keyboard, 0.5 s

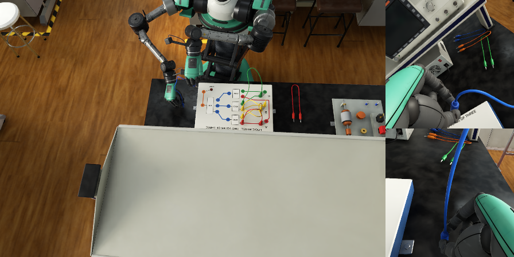R -172 1351 723, 45 87 -21, -42 0 -91, 1, tips 15 34 124, 16 56 125, 6 44 69, -10 40 61, -21 39 55. L -92 1048 670, 0 100 -1, 8 1 100, 1, tips 15 -36 124, 16 -59 126, 7 -45 63, -10 -43 56, -22 -42 51. Base. Camera 1396, -8 92 39, 100 8 0

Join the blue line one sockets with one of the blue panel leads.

R> a10 r33 s5 l1 x1 middle 0 0 -5 ring 0 1 -3 little 0 2 -3 L> a18 f17 s8 k1 q5 j5 x1
